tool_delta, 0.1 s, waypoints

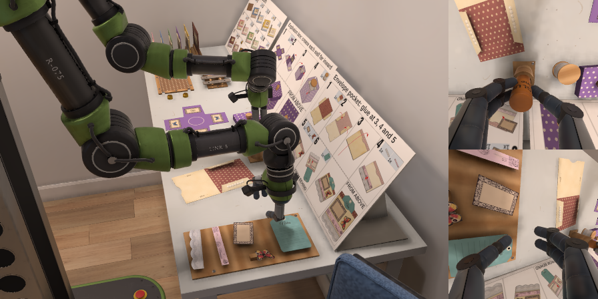R 83 751 837, -19 88 43, -35 -47 81, 36, tips 0 -27 145, 12 26 146, -12 26 146. L 81 727 1143, 1 100 -3, -11 3 99, 21, tips 0 19 145, 12 -18 146, -12 -19 146. Base. Camera 1609, -1 57 82, 100 3 0

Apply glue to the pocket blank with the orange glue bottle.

R500500500500501501501t500500500i500500500m500500500 L500500501500500500486t500486495i500513495m500513496 B500500500
